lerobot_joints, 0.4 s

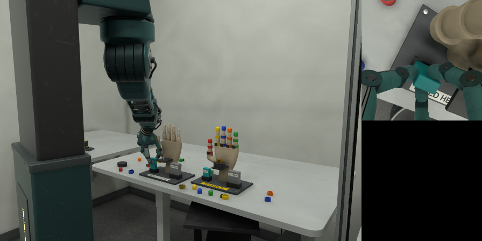R joints -53 57 27 28 -51 111, 461 533 73, 26 6 -96, 25 -97 1, 17, tips 0 -16 151, 15 9 151, -15 9 152. Torso joints 615. Base. Camera -257 -669 459, 59 79 -14, 80 -60 0
{"j1.pos": -53.1, "j2.pos": 57.4, "j3.pos": 27.3, "j4.pos": 28.2, "j5.pos": -51.4, "j6.pos": 111.5, "grip.pos": 12, "thumb_x.pos": 0.0, "thumb_y.pos": -16.0, "thumb_z.pos": 151.1, "index_x.pos": 14.9, "index_y.pos": 8.6, "index_z.pos": 151.4, "middle_x.pos": -15.2, "middle_y.pos": 8.8, "middle_z.pos": 151.7, "t1.pos": 615.1, "forward.pos": 0.0, "left.pos": 0.0, "turn_left.pos": 0.0}

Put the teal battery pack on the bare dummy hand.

{"j1.pos": -53.0, "j2.pos": 60.6, "j3.pos": 18.4, "j4.pos": 30.7, "j5.pos": -46.6, "j6.pos": 107.6, "grip.pos": 2, "thumb_x.pos": 0.0, "thumb_y.pos": -9.9, "thumb_z.pos": 148.1, "index_x.pos": 3.0, "index_y.pos": 3.2, "index_z.pos": 145.5, "middle_x.pos": -1.3, "middle_y.pos": 0.8, "middle_z.pos": 143.8, "t1.pos": 615.1, "forward.pos": 0.0, "left.pos": 0.0, "turn_left.pos": 0.0}
